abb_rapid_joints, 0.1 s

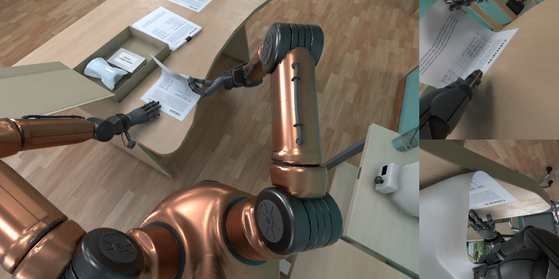R joints 7 61 -18 87 -103 -85 -103, 545 -85 864, 54 79 29, -54 59 -60, 0, tips 12 37 105, 19 43 106, 4 43 106, -11 38 102. L joints 37 58 26 110 -61 -12 -19, 503 116 719, 17 -18 -97, -63 74 -25, 25, tips 47 -87 62, 22 -119 82, 3 -130 85, -15 -121 83. Torso joints 33. Camera 40 -17 1401, 43 -12 -90, -26 -97 0
T_ROB_R: MoveAbsJ [6.8,60.5,-18.5,87.1,-103.4,-85.2,-102.7], vmax, fine, tool0;
T_ROB_R: g_MoveTo 0.0;
T_ROB_R: Set_thumb [11.7,36.8,105.3];
T_ROB_R: Set_index [18.8,42.6,105.7];
T_ROB_R: Set_middle [3.8,42.5,105.8];
T_ROB_R: Set_ring [-10.6,38.4,102.0];
T_ROB_L: MoveAbsJ [36.9,58.2,26.0,109.6,-61.5,-11.6,-19.4], vmax, fine, tool0;
T_ROB_L: g_MoveTo 24.8;
T_ROB_L: Set_thumb [46.7,-87.2,62.3];
T_ROB_L: Set_index [22.0,-119.4,81.6];
T_ROB_L: Set_middle [3.5,-129.7,84.5];
T_ROB_L: Set_ring [-14.8,-121.4,82.7];
Set_torso [32.8];

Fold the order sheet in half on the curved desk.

T_ROB_R: MoveAbsJ [0.4,55.8,-21.6,95.0,-105.4,-74.3,-112.4], vmax, fine, tool0;
T_ROB_R: g_MoveTo 0.2;
T_ROB_R: Set_thumb [14.2,52.9,99.9];
T_ROB_R: Set_index [16.4,34.2,102.1];
T_ROB_R: Set_middle [3.6,37.9,103.5];
T_ROB_R: Set_ring [-10.5,38.1,101.7];
T_ROB_L: MoveAbsJ [36.0,58.4,25.3,109.0,-60.9,-10.0,-19.2], vmax, fine, tool0;
T_ROB_L: g_MoveTo 10.4;
T_ROB_L: Set_index [21.7,-118.2,82.8];
T_ROB_L: Set_middle [5.4,-116.9,96.8];
T_ROB_L: Set_ring [-14.3,-121.4,82.2];
